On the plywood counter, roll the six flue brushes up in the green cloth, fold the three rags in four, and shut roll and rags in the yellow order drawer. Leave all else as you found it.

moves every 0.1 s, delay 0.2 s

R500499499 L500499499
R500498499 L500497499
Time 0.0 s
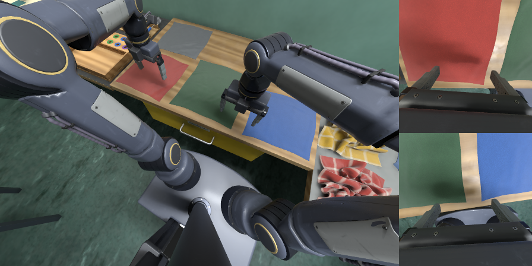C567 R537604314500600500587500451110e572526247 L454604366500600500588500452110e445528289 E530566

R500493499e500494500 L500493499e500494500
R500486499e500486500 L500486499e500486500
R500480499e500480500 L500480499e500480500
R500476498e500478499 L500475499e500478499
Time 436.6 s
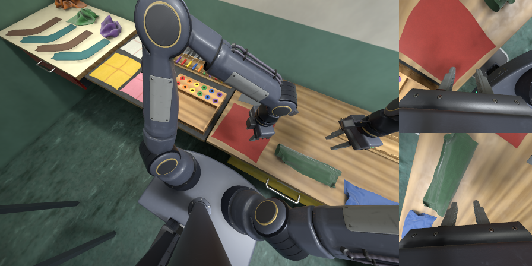C567 R634630300499600498491501600023e600535241 L556630308500600500506500400042e487537322 E530566

R480502518500491500500 L496503499500517500500
R479503520500491500500 L496504499500518500500
R479503520501491500500 L496504499500519500500
R478502521501490500500 L497504498500520500500
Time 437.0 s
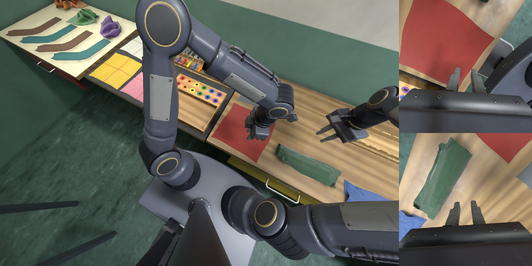C567 R627631308499600499479501598023e600536244 L555632308500600500482500402024e487538324 E530566

R478502520500490500500 L496504499500520500500
R478502521500491500500 L496504499500520500500
R478502521501491499500 L496504499500519500500
R478502520501491499500 L497504498500519500500
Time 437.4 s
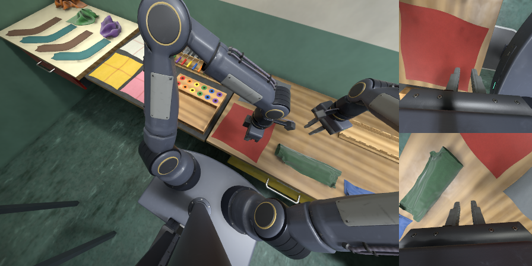C567 R618632316499600499466501594023e600537250 L554634307500600500454500411024e487539326 E530566

R478503520500490500500 L496504498500519500500
R478504521500490500500 L496505498500520500500
R479504520501490500500 L496505499500519500500
R479505519501491500500 L497505499500519500500
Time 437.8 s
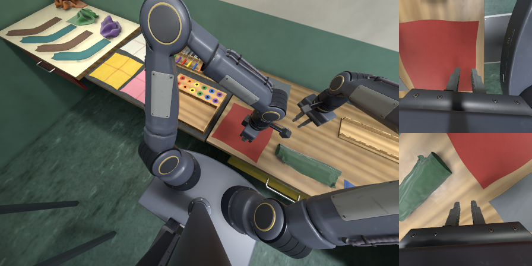C567 R609634325500600499453501588023e599539257 L553636307500600500431500428024e487541328 E530566

R480506518500491500500 L497506498500520500500e500508510
R482507515500492500500 L496507498500520500500e501509511
R483507514501493500500 L496507498500519500500
R485507512501493500500 L496506498500519500500
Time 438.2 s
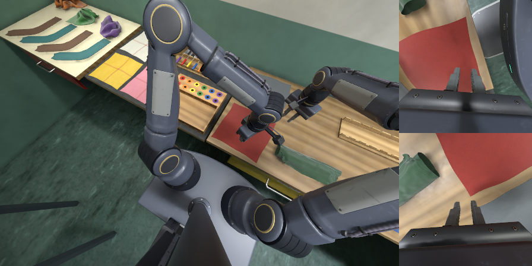C567 R601636333500600500442500581023e598541263 L552638306500600500413500450024e487544332 E530566

R485508512500493500500 L496507498500519500500
R486508512500493500500 L496507498500519500500
R485509512500494500500 L496508498500519500500
R485509511500494500500 L497508498500519500500
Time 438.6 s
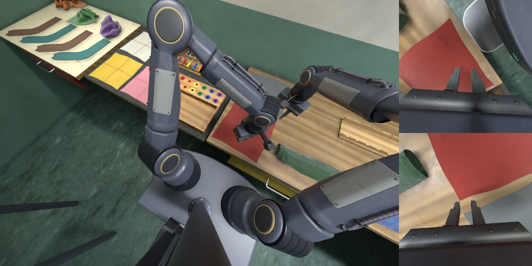C567 R595640338500600500434500575023e598544269 L550642306500600500403500476024e488546334 E530566

R485510511500493500500 L497508498500520500500
R486510511501493500500 L496508498500520500500
R486509511501493500500 L496508497500519499500
R485509511500493500500 L496508497500519499500
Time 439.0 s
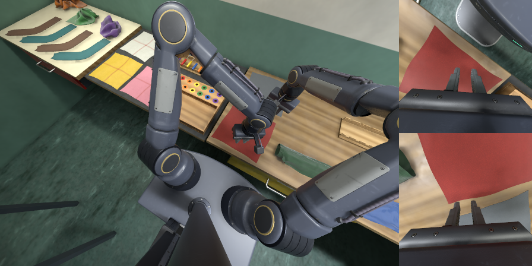C567 R589644343500600500427500568023e596547275 L549645305500600500400500505024e489549337 E530566

R485509512500493500500 L496508498500519500500
R486509512500494500500 L497508498500519500500
R486510511500494500500 L497508498500519500500
R488509509500494500500 L497507498500517500500
